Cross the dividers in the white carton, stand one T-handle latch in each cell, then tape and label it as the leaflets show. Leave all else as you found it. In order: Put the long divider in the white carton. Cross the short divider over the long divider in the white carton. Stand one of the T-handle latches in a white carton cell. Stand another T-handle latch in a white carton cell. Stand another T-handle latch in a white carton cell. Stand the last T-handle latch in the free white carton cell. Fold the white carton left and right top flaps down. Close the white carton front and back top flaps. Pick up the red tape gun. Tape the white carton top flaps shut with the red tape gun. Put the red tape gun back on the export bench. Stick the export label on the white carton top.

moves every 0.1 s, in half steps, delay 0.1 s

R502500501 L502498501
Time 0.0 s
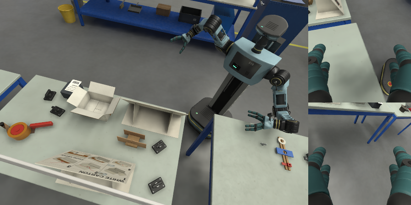C554 R568705549425548455436462566112t519434631i519566631m481566631r481434631e613633513 L682723380422548541548504588112t519566631i519434631m481434631r481566631e764735411

R502496501 L502496501
R502486501e500488500 L502486501e500488500
R502472501e500474500 L502474501e500474500
R502458501e499458502 L502458501e500458500
R500444503e501448498 L502444501e500448497
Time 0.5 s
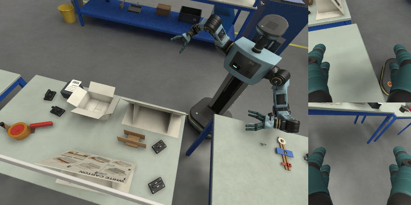C554 R568702549425549455436462566112t519434631i519566631m481566631r481434631e614630512 L682720380422548541548503588112t519566631i519434631m481434631r481566631e764732410

R500434503e505442497 L500432503e499442494
R502432501e507440495 L502430501e499440494
R502436501e504440495 L502434501e500440497
R502440501e501442498 L502438501e500442500
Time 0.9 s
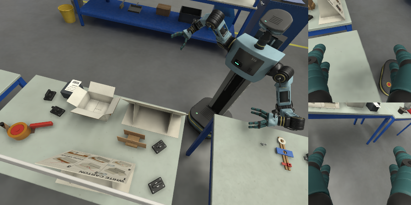C554 R568692549425549455436462566112t519434631i519566631m481566631r481434631e614621512 L682710380422548540548504588112t519566631i519434631m481434631r481566631e764723410

R502440501e500442500 L500440503e500442500
R502440501e500442500 L500440503e500442500
R502440501e500442500 L502440501e500442500
R502442501e500442500 L502442501e500442500
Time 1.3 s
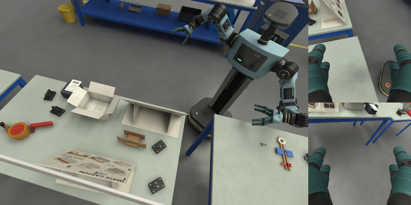C554 R568683549425549455436462566112t519434631i519566631m481566631r481434631e615612512 L682701380422548541548504588112t519566631i519434631m481434631r481566631e764714410

R502442501e499442502 L502442501e500442500
R502442501e499442502 L502442501e500442500
R503442503e499442502 L502442501e500442500
R503444503e499442502 L502444501e499442502
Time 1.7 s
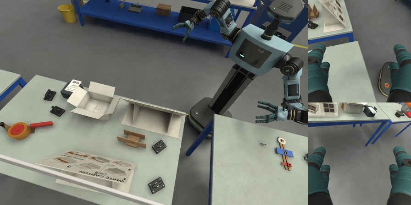C554 R568674549425549455436462566112t519434631i519566631m481566631r481434631e614602512 L682692380422548541548503588112t519566631i519434631m481434631r481566631e764705410

R502442501e499442502 L502442501e500442500
R502446501e497442503 L500444503e500442503
R500454503e492446506 L500452503e501444506
R500468503e492460506 L500466503e501458506
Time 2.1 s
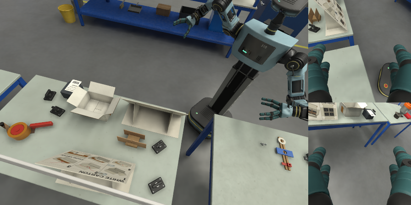C554 R568665549425549455436462566112t519434631i519566631m481566631r481434631e614593512 L682683380422548541548503588112t519566631i519434631m481434631r481566631e764696410

L502482501
hold
R502496501
hold
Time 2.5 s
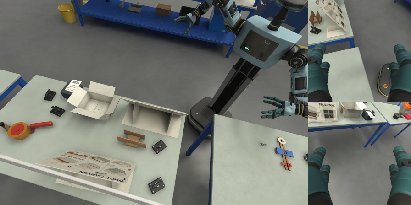C554 R568663549425549455436462566112t519434631i519566631m481566631r481434631e613591513 L682680380422548541548503588112t519566631i519434631m481434631r481566631e764693411

hold
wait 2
L497498500499498502500
L491496495497494503500
L480494486494490508500e504496495
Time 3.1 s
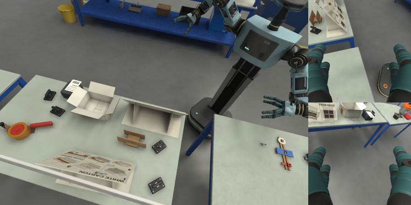C554 R568662549425549455436462566112t519434631i519566631m481566631r481434631e613590513 L682680380422548540548504588112t519566631i519434631m481434631r481566631e764693411

L469490477490484510500e508492494
L459484468486480514500e512490492
L451480459482474519500e512488492
L441474452475468524500e512488492
